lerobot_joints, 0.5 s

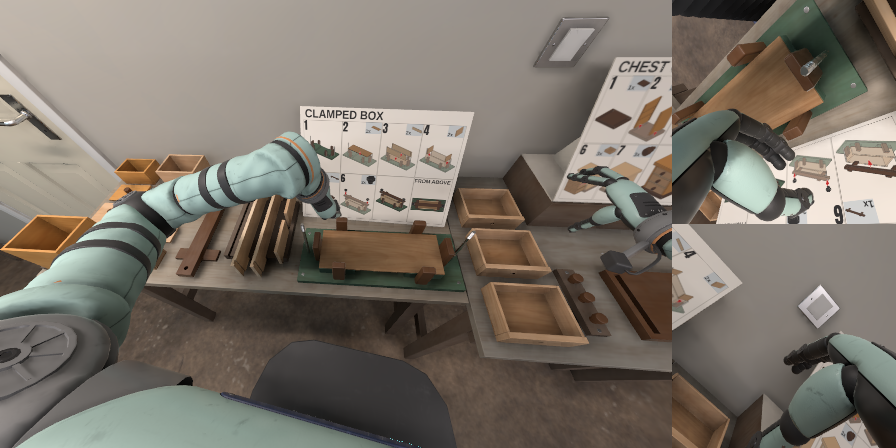R joints 1 68 9 127 50 -47 49, 493 -361 218, 57 8 -82, 81 11 58, 81, tips 13 -10 103, 18 89 104, 3 90 105. L joints 57 47 -43 128 91 -113 -40, 463 116 171, 85 9 -52, 41 52 75, 30, tips 13 -18 104, 17 -61 105, 4 -60 105. Torso joints 253. Base. Head 12 48. Camera 128 15 550, 56 14 -81, 21 -98 -2
{"right_j1.pos": 0.8, "right_j2.pos": 68.4, "right_j3.pos": 9.5, "right_j4.pos": 126.8, "right_j5.pos": 50.0, "right_j6.pos": -47.0, "right_j7.pos": 49.5, "right_grip.pos": 100, "right_thumb_x.pos": 12.6, "right_thumb_y.pos": -10.4, "right_thumb_z.pos": 103.3, "right_index_x.pos": 17.8, "right_index_y.pos": 89.1, "right_index_z.pos": 104.2, "right_middle_x.pos": 3.5, "right_middle_y.pos": 89.7, "right_middle_z.pos": 105.2, "left_j1.pos": 56.9, "left_j2.pos": 46.6, "left_j3.pos": -42.6, "left_j4.pos": 127.9, "left_j5.pos": 91.1, "left_j6.pos": -113.3, "left_j7.pos": -40.3, "left_grip.pos": 37, "left_thumb_x.pos": 12.9, "left_thumb_y.pos": -18.1, "left_thumb_z.pos": 104.1, "left_index_x.pos": 17.4, "left_index_y.pos": -60.6, "left_index_z.pos": 105.3, "left_middle_x.pos": 3.8, "left_middle_y.pos": -60.5, "left_middle_z.pos": 105.1, "t1.pos": 253.4, "forward.pos": 0.0, "left.pos": 0.0, "turn_left.pos": 0.0, "pan.pos": 12.1, "tilt.pos": 48.0}

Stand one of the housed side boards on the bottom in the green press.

{"right_j1.pos": 0.8, "right_j2.pos": 68.3, "right_j3.pos": 9.4, "right_j4.pos": 126.8, "right_j5.pos": 49.9, "right_j6.pos": -47.1, "right_j7.pos": 49.5, "right_grip.pos": 100, "right_thumb_x.pos": 12.6, "right_thumb_y.pos": -10.3, "right_thumb_z.pos": 103.3, "right_index_x.pos": 17.8, "right_index_y.pos": 89.0, "right_index_z.pos": 104.3, "right_middle_x.pos": 3.4, "right_middle_y.pos": 89.6, "right_middle_z.pos": 105.3, "left_j1.pos": 45.0, "left_j2.pos": 56.0, "left_j3.pos": -29.4, "left_j4.pos": 128.1, "left_j5.pos": 95.4, "left_j6.pos": -102.3, "left_j7.pos": -38.7, "left_grip.pos": 37, "left_thumb_x.pos": 13.0, "left_thumb_y.pos": -18.2, "left_thumb_z.pos": 104.1, "left_index_x.pos": 17.5, "left_index_y.pos": -61.2, "left_index_z.pos": 105.3, "left_middle_x.pos": 3.8, "left_middle_y.pos": -60.4, "left_middle_z.pos": 105.1, "t1.pos": 253.9, "forward.pos": 0.1, "left.pos": -0.1, "turn_left.pos": 0.0, "pan.pos": 12.0, "tilt.pos": 48.0}
